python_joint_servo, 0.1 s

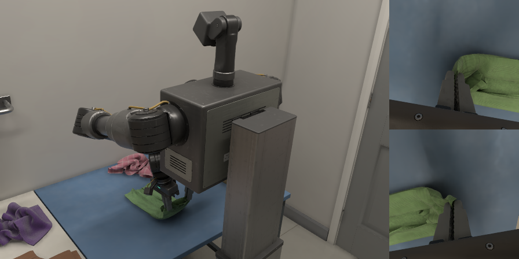R joints 76 3 -120 133 -66 -35 126, 243 -61 883, -3 16 -99, -100 2 3, 3. L joints 76 1 -119 130 -66 -33 123, 245 43 883, -4 -16 -99, 100 -3 -4, 3. Torso joints 840. Base. Camera -666 824 1755, 65 -64 -41, -69 -72 4
right.servo_j([1.326, 0.049, -2.100, 2.314, -1.152, -0.617, 2.191])
right.gripper.move(0.003)
left.servo_j([1.322, 0.014, -2.073, 2.266, -1.158, -0.574, 2.139])
left.gripper.move(0.003)
torso.move(0.840)
base.move(0.000, 0.000, 0.000)

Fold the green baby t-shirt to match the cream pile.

right.servo_j([1.387, 0.127, -2.030, 2.285, -1.114, -0.460, 2.063])
right.gripper.move(0.002)
left.servo_j([1.380, 0.086, -2.005, 2.243, -1.126, -0.432, 2.051])
